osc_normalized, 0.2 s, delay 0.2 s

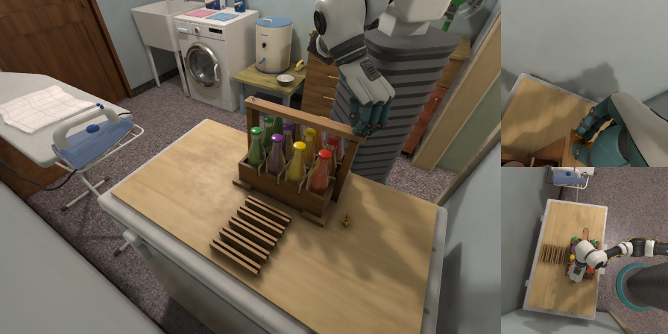R 546 -430 1113, -1 0 -100, 84 54 -1, 10, tips 15 33 124, 20 58 125, 4 60 125, -13 53 122, -28 56 109. Base. Camera 957 -716 1425, -71 7 -70, 12 99 -3

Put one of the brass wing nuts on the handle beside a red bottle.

[0.005, 0.005, -0.001, 0.002, 0.001, -0.217, 1.00, 0.000, 0.000, 0.000, 0.000, 0.000, 0.000, 0.000, 0.000, 0.000, 0.000, 0.000, 0.000, 0.000, 0.000, 0.000, 0.000, 0.000, 0.000]
